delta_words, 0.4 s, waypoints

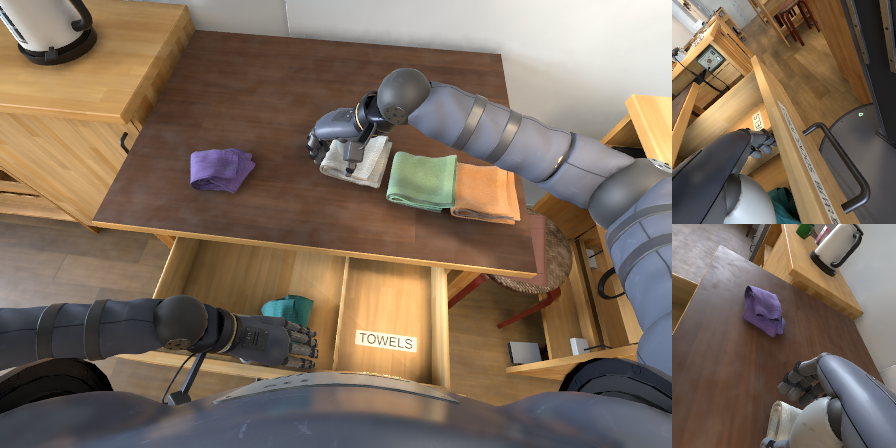R -6 511 404, -1 100 -1, -85 0 53, 50, tips 15 14 125, 21 79 125, 4 79 125, -13 80 122, -28 82 109. L -114 662 68, 1 100 0, -99 1 10, 96, tips 17 22 117, 22 -115 119, 4 -116 120, -12 -116 116, -28 -113 96. Base. Head 0 62. Camera 1396, 0 88 47, 100 0 0

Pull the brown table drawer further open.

R up 1 near 1 tipaway 0 open 1t500499500i500500500r500500500l500500500 L left 1 up 6 away 5 cw 1t502510496i508492494m500493495r500493495l500495495
